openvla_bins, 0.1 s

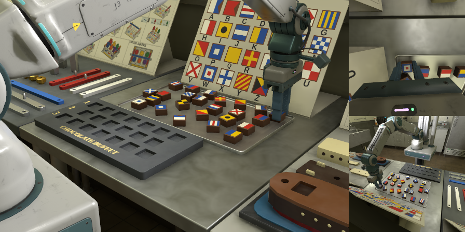R 254 -8 993, 2 91 41, -61 33 -72, 29. Camera 423, -2 -91 -41

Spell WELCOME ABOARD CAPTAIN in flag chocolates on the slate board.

128 122 126 128 128 128 1
